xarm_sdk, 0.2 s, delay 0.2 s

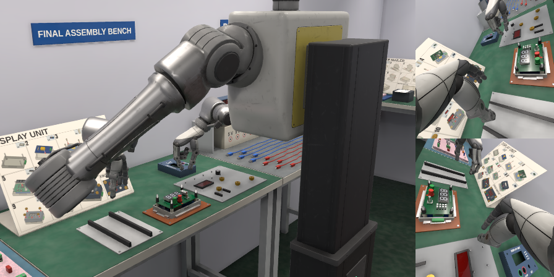R 520 -129 889, -6 7 -100, 60 80 2, 4, tips 16 35 135, 17 65 135, 7 47 80, -11 44 71. L 506 179 909, 0 0 -100, -64 77 0, 84, tips 11 -1 133, 26 -101 135, 7 -101 135, -11 -43 71. Base. Camera -497 898 1418, 64 -72 -28, -75 -66 0
right.set_servo_cartesian([519.9, -128.8, 888.6, 178.7, -5.3, 143.0])
right.set_gripper_position(37)
right.move_thumb(16.0, 35.5, 134.6)
right.move_index(16.9, 65.3, 135.5)
right.move_middle(6.9, 47.0, 79.7)
right.move_ring(-10.9, 43.8, 71.3)
left.set_servo_cartesian([506.2, 178.9, 908.9, 180.0, 0.2, -140.1])
left.set_gripper_position(686)
left.move_thumb(10.5, -1.1, 133.4)
left.move_index(26.1, -100.9, 135.2)
left.move_middle(7.3, -100.9, 135.3)
left.move_ring(-10.7, -43.3, 71.4)
base.move(0.0, 0.0, 0.0)

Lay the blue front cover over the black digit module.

right.set_servo_cartesian([569.4, -162.7, 884.7, 178.9, -7.6, 154.1])
right.set_gripper_position(39)
right.move_thumb(16.3, 35.5, 134.7)
right.move_index(16.5, 64.9, 135.4)
right.move_middle(7.0, 47.4, 79.3)
right.move_ring(-10.9, 43.8, 71.4)
left.set_servo_cartesian([506.1, 179.0, 908.9, 180.0, 0.2, -140.1])
left.set_gripper_position(688)
left.move_thumb(10.7, -1.2, 133.5)
left.move_index(26.0, -100.6, 135.2)
left.move_middle(7.3, -101.1, 135.3)
left.move_ring(-10.7, -43.3, 71.5)
base.move(0.1, 0.0, 0.0)
